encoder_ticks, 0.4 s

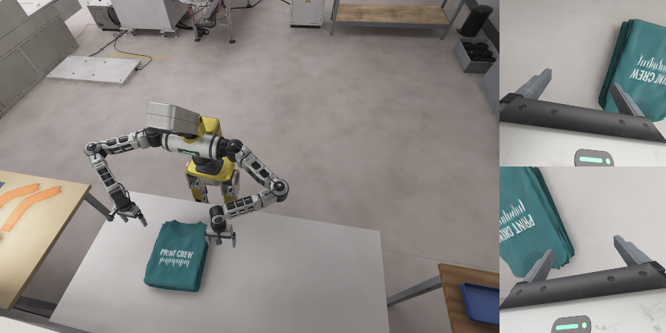R joints 95 59 -104 114 -98 69 57, 440 -226 195, 20 10 -97, 1 -100 -10, 110. L joints 81 62 -84 118 -108 84 66, 437 253 211, 26 3 -96, 15 -99 1, 110. Torso joints 482. Base. Camera 779 565 1391, -55 -21 -81, -27 96 -6
3131,2720,869,3348,933,2838,2696,110,2969,2750,1091,3394,814,2999,2797,110,482,0,0,2048

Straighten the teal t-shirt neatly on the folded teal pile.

done
